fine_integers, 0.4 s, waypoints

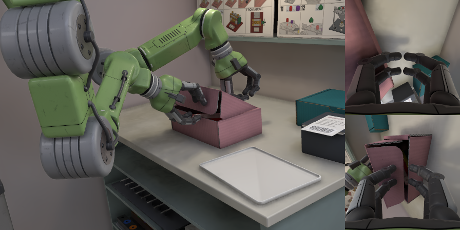R 449 17 982, 83 8 -56, -56 1 -83, 25, tips 19 -20 146, 18 21 147, -18 21 146, -18 -21 147. L 649 33 960, 36 -19 -91, 91 -14 39, 3, tips 18 10 130, 18 -9 131, -18 -9 130, -18 9 131. Base. Camera -109 -805 1273, 49 82 -29, 84 -53 -12
44877,1664,98238,-16375,15863,-7877,2528,1870,-1993,14588,1842,2136,14653,-1842,2112,14637,-1842,-2118,14661,64876,3276,96000,21138,17581,2242,310,1826,963,13044,1842,-947,13090,-1842,-932,13043,-1842,943,13061,0,0,0

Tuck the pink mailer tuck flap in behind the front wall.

44051,1731,96205,-16476,15971,-7806,3011,1771,-2469,14797,1842,2190,14648,-1842,2164,14649,-1842,-2168,14673,64535,3298,95974,20013,16176,4464,369,1824,994,13040,1842,-953,12995,-1842,-1336,13223,-1842,957,13017,-2,10,2
